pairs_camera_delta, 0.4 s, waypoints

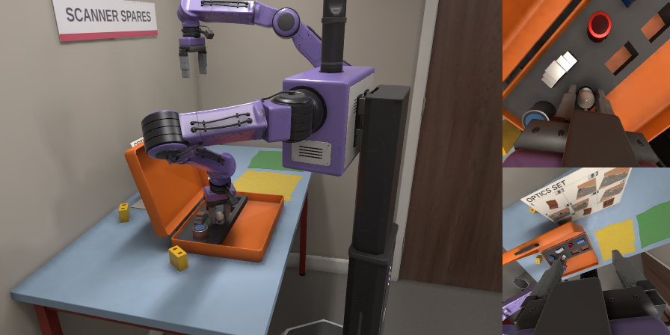R -207 -347 1345, 2 93 36, 47 -33 82, 94. L -107 166 1232, -6 83 56, 94 -14 32, 38. Base. Camera 1453, -2 -93 -36

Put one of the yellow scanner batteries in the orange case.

R: position x=+0 y=+0 z=+0 | L: position x=-7 y=-36 z=-25 rotation rx=+0.0 ry=-1.0 rz=-0.4 grip=+3 | base forward=+0 left=+0 turn_left=+0.0
